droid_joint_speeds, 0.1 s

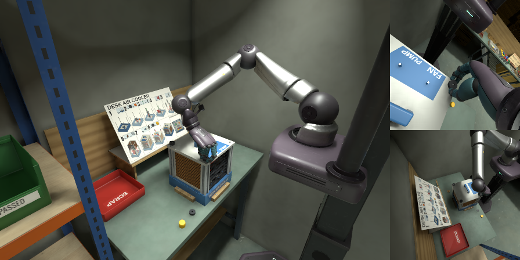R joints 17 68 64 95 144 -82 55, 382 180 251, 1 0 -100, -100 -5 -1, 19, tips 14 29 125, 23 64 125, 6 62 125, -10 43 56, -22 42 51. Torso joints 921. Base. Camera -19 760 735, 55 -70 -46, -78 -62 1

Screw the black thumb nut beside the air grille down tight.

[0.78, 0.13, 0.33, 0.57, -0.15, 1.12, 1.62, 0.95, 0.000, 0.000, 0.000, 0.000, 0.000, 0.000, 0.000, 0.000, 0.000, 0.000, 0.000, 0.000, 0.000, 0.000, 0.000, -0.001, 0.000, 0.000, 0.00]
